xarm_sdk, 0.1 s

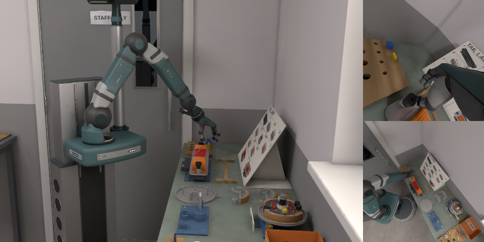R 187 513 78, 0 1 -100, 27 96 0, 32, tips 11 30 122, 24 77 125, 6 77 126. Base. Camera 1561 -791 627, -75 62 -23, 64 77 1
arm.set_servo_cartesian([186.7, 513.3, 77.6, 179.8, -0.2, 164.3])
arm.set_gripper_position(286)
arm.move_thumb(10.6, 29.9, 121.8)
arm.move_index(24.0, 77.3, 125.3)
arm.move_middle(6.0, 77.0, 125.7)
base.move(0.0, 0.0, 0.0)

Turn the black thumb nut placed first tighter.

arm.set_servo_cartesian([167.9, 506.9, 76.4, 180.2, -0.3, 166.3])
arm.set_gripper_position(418)
arm.move_thumb(10.6, 13.9, 123.8)
arm.move_index(24.0, 77.2, 125.3)
arm.move_middle(6.0, 76.9, 125.7)
base.move(0.1, 0.0, 0.0)
